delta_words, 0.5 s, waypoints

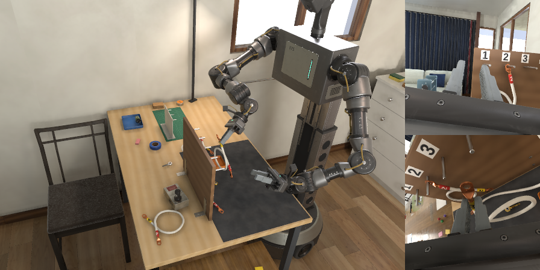R 122 890 1240, -59 56 -57, -25 55 80, 9. L 246 882 1006, -88 -42 -20, -28 14 95, 26. Base. Camera 1924, 2 57 82, 100 -3 0

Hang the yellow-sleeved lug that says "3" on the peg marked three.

R left 13 down 15 near 66 tipaway 6 cw 4 tipleft 13 close 9 L right 0 B500500500
